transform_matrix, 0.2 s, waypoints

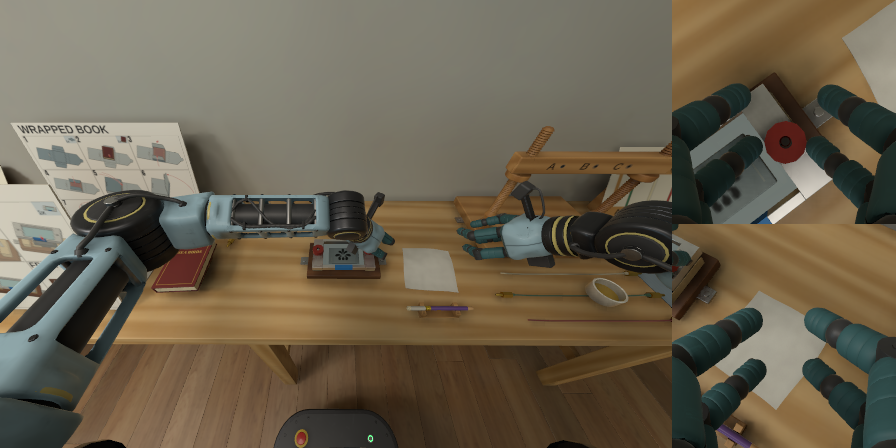R 442 -289 981, 62 35 -71, 50 -87 1, 24, tips 19 -20 131, 19 20 131, -19 20 131, -19 -20 131. L 496 -91 894, 44 -34 -83, -60 -80 1, 38, tips 18 27 131, 19 -27 131, -19 -22 130, -19 23 130. Base. Head 0 46. Camera 133 -2 1336, 69 0 -72, 0 -100 0
right matrix: 0.612 0.496 0.616 0.442 0.355 -0.868 0.346 -0.289 0.707 0.007 -0.708 0.981; gripper: 0.024; thumb: 0.019 -0.020 0.131; index: 0.019 0.020 0.131; middle: -0.019 0.020 0.131; ring: -0.019 -0.020 0.131
left matrix: 0.671 -0.598 0.438 0.496 -0.496 -0.801 -0.335 -0.091 0.551 0.008 -0.834 0.894; gripper: 0.038; thumb: 0.018 0.027 0.131; index: 0.019 -0.027 0.131; middle: -0.019 -0.022 0.130; ring: -0.019 0.023 0.130
base: 0.000 0.000 0.000
head: 0.001 0.801

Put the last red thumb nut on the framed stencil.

right matrix: 0.612 0.497 0.616 0.442 0.356 -0.868 0.347 -0.289 0.707 0.007 -0.708 0.981
left matrix: 0.904 -0.325 0.277 0.493 -0.310 -0.946 -0.097 -0.089 0.294 0.001 -0.956 0.893; middle: -0.019 -0.026 0.131; ring: -0.019 0.025 0.130
head: 0.000 0.801
